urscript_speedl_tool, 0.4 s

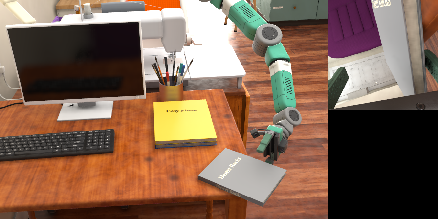R 278 778 1003, -56 21 -80, 12 98 16, 110. Base. Camera 1582, -2 50 87, 100 4 0

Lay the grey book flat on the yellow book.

speedl(in_tool([0.000, 0.000, 0.000, 0.00, 0.00, 0.00]), a=5)
rq_move(93)
set_base([0.000, 0.000, 0.000])
